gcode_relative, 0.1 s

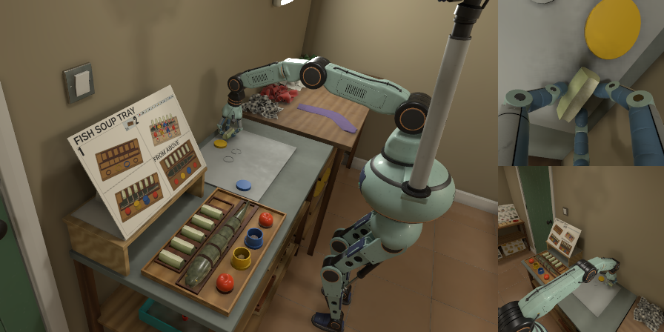R 703 -65 37, 12 -1 -99, 99 -2 12, 37, tips 0 -28 147, 22 14 146, -22 13 146. Base. Camera 95 1321 885, 27 -78 -56, -91 -40 11

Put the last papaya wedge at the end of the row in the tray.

G91 G1 X-3.2 Y3.9 Z18.4 A0.0 B0.1 C1.1 S22.5
